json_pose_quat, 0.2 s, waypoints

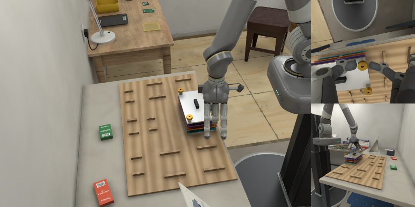R 400 95 98, 0 0 -100, 9 100 0, 31, tips 0 -28 158, 30 124 157, 0 26 160, -30 124 157. Base. Camera 560 1025 966, 6 -76 -65, -100 -2 -7
{"arm": {"position": [0.400, 0.095, 0.098], "rotation": [0.001, -0.043, -0.999, 0.001], "gripper": 0.031, "thumb": [0.000, -0.028, 0.158], "index": [0.030, 0.124, 0.157], "middle": [0.000, 0.026, 0.160], "ring": [-0.030, 0.124, 0.157]}, "base": [0.000, 0.000, 0.000]}

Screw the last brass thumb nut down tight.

{"arm": {"position": [0.399, 0.094, 0.098], "rotation": [0.001, 0.178, -0.984, 0.001], "index": [0.030, 0.124, 0.158]}}
